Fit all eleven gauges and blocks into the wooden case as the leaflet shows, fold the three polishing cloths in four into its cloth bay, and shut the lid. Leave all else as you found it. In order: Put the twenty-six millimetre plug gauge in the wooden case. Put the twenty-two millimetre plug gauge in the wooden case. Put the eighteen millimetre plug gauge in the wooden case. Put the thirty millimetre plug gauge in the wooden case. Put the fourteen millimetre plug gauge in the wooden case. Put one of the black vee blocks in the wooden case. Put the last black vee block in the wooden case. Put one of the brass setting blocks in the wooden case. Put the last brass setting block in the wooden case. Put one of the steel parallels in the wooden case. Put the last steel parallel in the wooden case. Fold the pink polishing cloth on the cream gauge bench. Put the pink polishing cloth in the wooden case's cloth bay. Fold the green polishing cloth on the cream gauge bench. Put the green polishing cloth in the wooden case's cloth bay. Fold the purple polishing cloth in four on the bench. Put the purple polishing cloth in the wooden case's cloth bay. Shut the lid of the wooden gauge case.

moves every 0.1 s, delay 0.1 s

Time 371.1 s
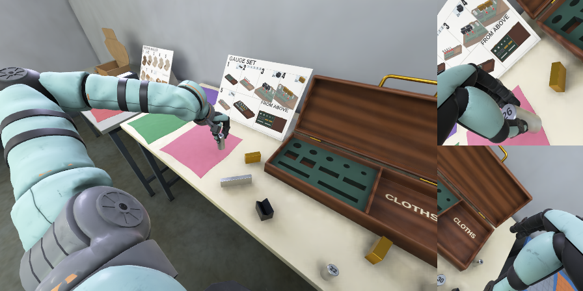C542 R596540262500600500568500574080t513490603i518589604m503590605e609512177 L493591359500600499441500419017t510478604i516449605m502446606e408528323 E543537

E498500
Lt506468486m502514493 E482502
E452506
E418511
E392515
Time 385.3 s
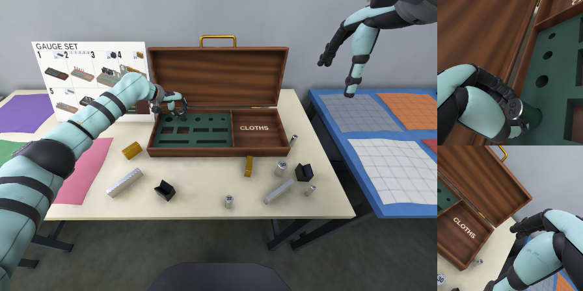C550 R548537321500600500499500600080t513490603i518589604m503590605e614510267 L461611385511599506431512429019t513478604i517445606m503448605e411572298 E500543

L503497500496500507500
L502497500497500506500
L502497499498500505500
hold
hold
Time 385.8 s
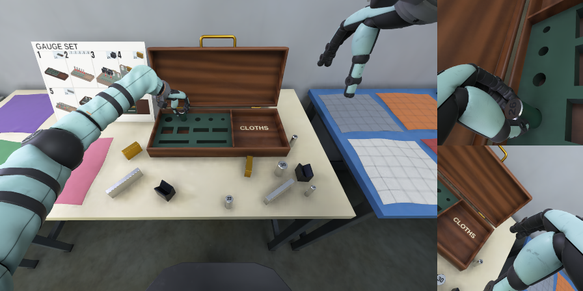C550 R548537321500600500499500600080t513490603i518589604m503590605e614510267 L462611385500600500430500429019t512478604i517445606m503448605e417567301 E500543

hold
L499498500498500498500
L499500501497500497500
L499501500498500497500
L499502498
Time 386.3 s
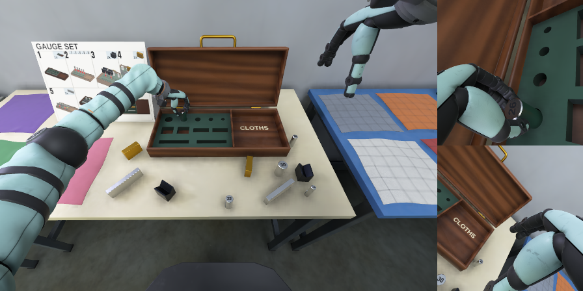C550 R548537321500600500499500600080t513490603i518589604m503590605e614510267 L462612386503600498430500429019t512478604i517445606m503448606e419567302 E500543

L500502498
L500502498
L500501498
L500501498
hold
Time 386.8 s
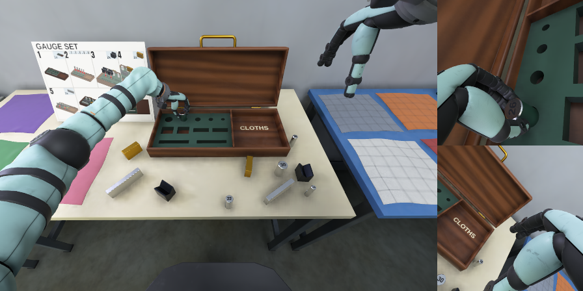C550 R548537321500600500499500600080t513490603i518589604m503590605e614510267 L462614386504600497430501429019t512478604i517445606m503448606e420568302 E500543

hold
Lt501492498i500506498
Lt500497500i500502500m500501500
Lt500501500i500499500m500499500
Lt500501500i500499500m500498500
Lt500502500i500498500m500497500
Lt500502500i500497500m500497500
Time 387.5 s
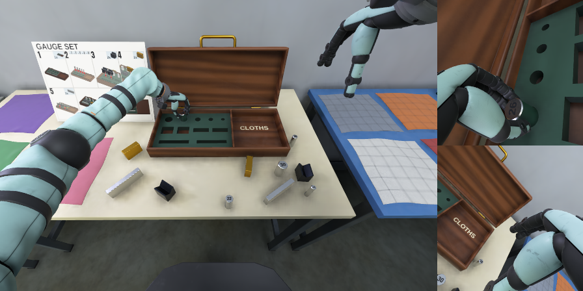C550 R548537321500600500499500600080t513490603i518589604m503590605e614510267 L462614386504600497430501429022t512480604i518444606m503447606e420568302 E500543

Lt500506500i500494500m500493500
Lt500508500i500491500m500489500
Lt500506500
Li500496500
Lt501500500
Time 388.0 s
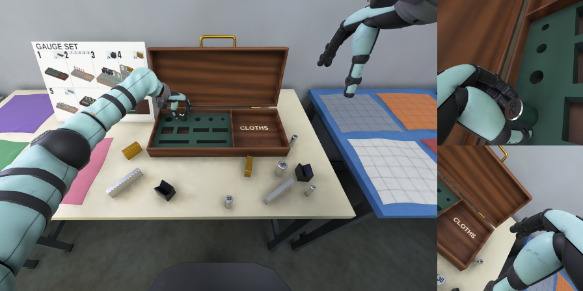C550 R548537321500600500499500600080t513490603i518589604m503590605e614510267 L462614386504600497430501429038t512487604i518435606m503437606e420568302 E500543

hold
Li500500499
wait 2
R501504502t500505501i500495501m500494500 L499490499
R503509505t500511501i500489501m500489500 L500480498
R505514508500499500500i500488501m500488500 L501473496
R507518511t500512500i500488500m500488500 L502470492e491485501
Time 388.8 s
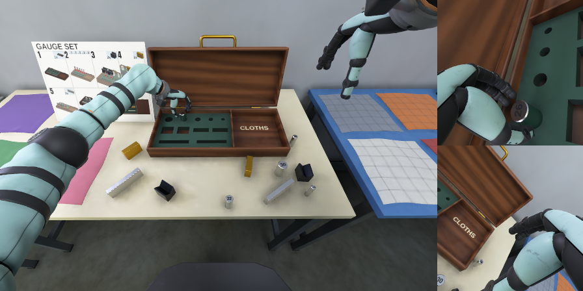C550 R548539322500600500499500600077t513494604i518584605m503585605e615511267 L462610386504600497430501428040t513487604i518434605m503435606e419567302 E500543

R508521513500499500500t500512500i500489500m500488500 L508474483
R508523514501499500500t500512500i500489500m500488500 L513482472
R508525514501499500500t500504500i500499500m500499500 L517491463500500500500
R508524515t501514498i500492499m500496499 L519495459500500501500
R508524515500499500500t500503500i500496500m500496500 L520496458
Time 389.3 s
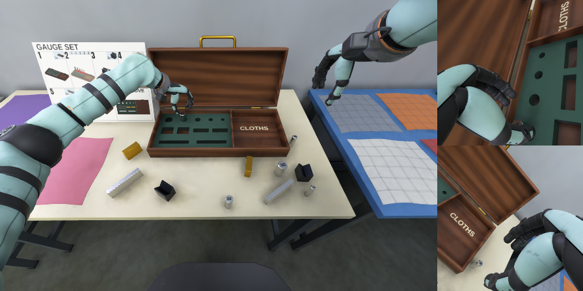C550 R553552330500600500497500600045t513510605i518568606m503568605e617517268 L467600375503600498430501428040t513487604i518434605m503435606e408563299 E500543

R508524515500498500500t500503500m500495500 L520496458
R509524515t500502500i500498500m500499500 L520497458500500500500
R509524514501499500500t501515497i500490498m500497499 L520496458
R509524514501499500500t499500500i500500499m500499500 L520496458500501500500
R508524515501499500500i500502500 L521496458
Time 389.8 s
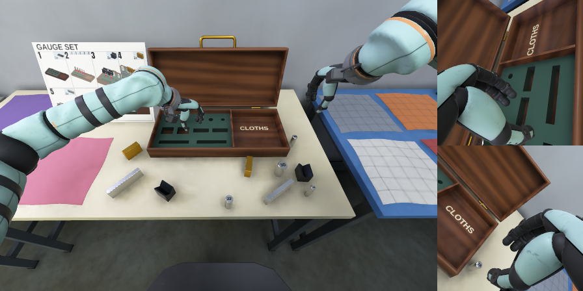C550 R558566339500600499495501600032t513519604i518561605m503565605e619523270 L478599353502600499431501428040t513487604i518434605m503435606e400562295 E500543

R508524515501499500500 L521496458
R508524514t500496501 L520496458500500500500
R508524514500499500500 L520496458
R509524515500498500500 L520496458499500501500
R508524515 L520496459
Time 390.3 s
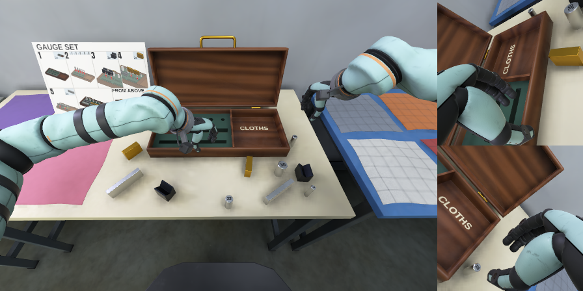C550 R562581348500600499493501600035t512515605i518563605m504564605e619529274 L489597330501600500430501428040t513487604i518434605m503435606e401561296 E500543

R508524514501499500500 L520497459500501500500
R507525512 L520498459
R505526509501499499500 L520501459500500500500
R503527506 L518508462
R501527503 L516515465
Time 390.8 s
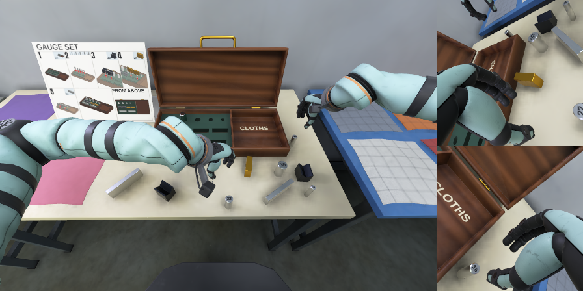C550 R566595356500600500490500600036t513515605i518563605m504564605e617537278 L501597308500600501430501428040t513487604i518434605m503435606e410560301 E500543

R500524500 L511520476
R499520499 L505522488
R499514499 L500519495
R498508499 L499513498
R499504499 L499506499
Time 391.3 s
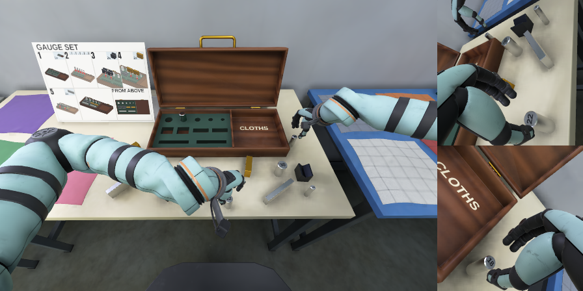C550 R567608357500600500490500600036t513515605i518563605m504564605e616543280 L506608298500600500430500428040t513487604i518434605m503435606e417568302 E500543

hold
hold
hold
L499499500
hold
R498496498
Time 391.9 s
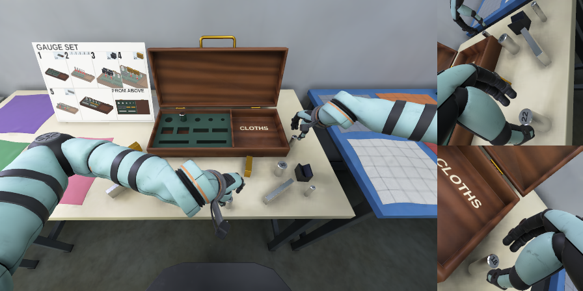C550 R567610357500600500490500600036t513515605i518563605m504564605e617544280 L506610298500600500430500428040t513487604i518434605m503435606e417570301 E500543

hold
hold
hold
R499498499 L499502499
L499507499
